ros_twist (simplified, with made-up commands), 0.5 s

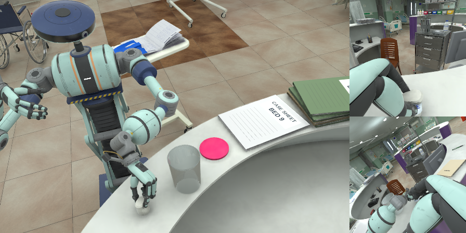R 469 -103 1426, -11 90 -41, 99 10 -4, 96, tips 15 -12 123, 21 106 124, 4 106 125, -13 107 122. L 784 157 1145, 47 -25 -85, -58 -81 -9, 9, tips 15 -27 125, 15 -59 127, 6 -43 74, -10 -41 66. Camera 1394 244 2011, -76 8 -65, 21 97 -12

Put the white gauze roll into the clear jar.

right_twist: {linear: {x: 0.000, y: 0.000, z: 0.000}, angular: {x: 0.00, y: 0.00, z: 0.00}}
right_gripper: {position: 0.096}
right_thumb: {thumb_x: 0.000, thumb_y: 0.000, thumb_z: 0.000}
right_index: {index_x: 0.000, index_y: 0.000, index_z: 0.000}
right_middle: {middle_x: 0.000, middle_y: 0.000, middle_z: 0.000}
right_ring: {ring_x: 0.000, ring_y: 0.000, ring_z: 0.000}
left_twist: {linear: {x: -0.008, y: 0.019, z: 0.118}, angular: {x: 0.06, y: 0.02, z: -0.06}}
left_gripper: {position: 0.000}
left_thumb: {thumb_x: 0.000, thumb_y: 0.000, thumb_z: 0.000}
left_index: {index_x: 0.001, index_y: 0.002, index_z: -0.001}
left_middle: {middle_x: 0.000, middle_y: 0.000, middle_z: -0.005}
left_ring: {ring_x: 0.000, ring_y: 0.000, ring_z: -0.005}
